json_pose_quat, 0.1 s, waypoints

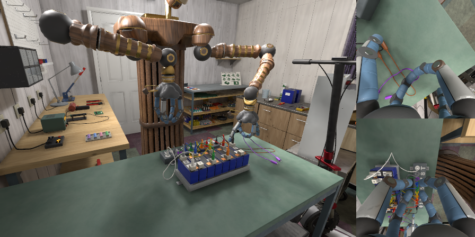R 450 -183 248, 0 0 -100, -71 70 0, 31, tips 0 -25 179, 25 0 179, 0 25 179, -25 0 179. L 473 340 55, 0 0 -100, -100 4 0, 0, tips 0 6 164, 116 0 177, 0 -9 164, -115 0 177. Base. Camera 1189 -501 529, -84 42 -33, 45 90 1
{"right": {"position": [0.450, -0.183, 0.248], "rotation": [0.001, -0.385, 0.923, -0.001], "gripper": 0.031, "thumb": [0.000, -0.025, 0.179], "index": [0.025, 0.000, 0.179], "middle": [0.000, 0.025, 0.179], "ring": [-0.025, 0.000, 0.179]}, "left": {"position": [0.473, 0.340, 0.055], "rotation": [0.000, 0.691, -0.723, 0.002], "gripper": 0.000, "thumb": [0.000, 0.006, 0.164], "index": [0.116, 0.000, 0.177], "middle": [0.000, -0.009, 0.164], "ring": [-0.115, 0.000, 0.177]}, "base": [0.000, 0.000, 0.000]}

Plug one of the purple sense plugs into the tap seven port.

{"right": {"position": [0.450, -0.184, 0.248], "rotation": [-0.002, -0.382, 0.924, -0.003], "gripper": 0.030}, "left": {"position": [0.435, 0.341, 0.013], "rotation": [0.001, 0.687, -0.726, -0.001], "thumb": [0.000, -0.006, 0.154], "middle": [0.000, 0.011, 0.149], "ring": [-0.116, 0.000, 0.177]}, "base": [0.000, 0.000, -0.001]}
